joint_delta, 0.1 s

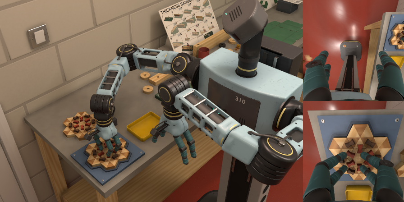R joints 37 81 -44 119 -100 88 -55, 394 -351 58, 1 1 -100, 0 -100 -1, 30, tips 19 -23 131, 19 23 131, -19 23 131, -19 -23 131. L joints 105 9 -80 100 -73 99 4, 346 -51 244, 0 0 -100, 0 -100 0, 112, tips 19 66 131, 19 -66 131, -19 -66 131, -19 66 131. Torso joints 684. Base. Camera 895 444 1001, -54 -58 -61, -71 70 -3

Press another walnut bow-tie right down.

R467601493547543428485499t500500500i500500500m500499499r500500500 B500500500
